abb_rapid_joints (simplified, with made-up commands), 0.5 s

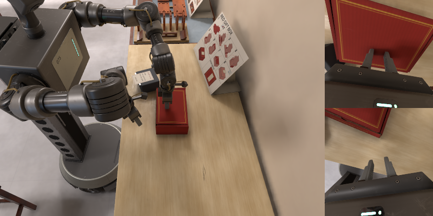R joints 114 13 -120 134 -62 -13 -14, 424 -132 155, 26 2 -97, 62 -77 15, 31. L joints 98 -2 -114 77 -68 13 -5, 549 20 99, 0 0 -100, 10 -100 0, 30. Torso joints 715. Base. Camera 599 -663 1028, -6 57 -82, 99 10 0
T_ROB_R: MoveAbsJ [114.4,12.9,-120.3,134.4,-62.0,-12.7,-14.1], v10, fine, tool0;
T_ROB_R: g_MoveTo 30.7;
T_ROB_L: MoveAbsJ [97.9,-1.7,-113.6,77.3,-68.4,12.9,-4.6], v10, fine, tool0;
T_ROB_L: g_MoveTo 29.9;
Set_torso [715.3];
Set_base [0.0,0.0,0.0];

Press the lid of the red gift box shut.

T_ROB_R: MoveAbsJ [114.3,12.9,-120.3,134.2,-61.9,-12.6,-14.2], v10, fine, tool0;
T_ROB_L: MoveAbsJ [96.9,-2.0,-114.2,76.5,-67.9,12.5,-5.1], v20, fine, tool0;
Set_base [-0.1,0.0,0.0];
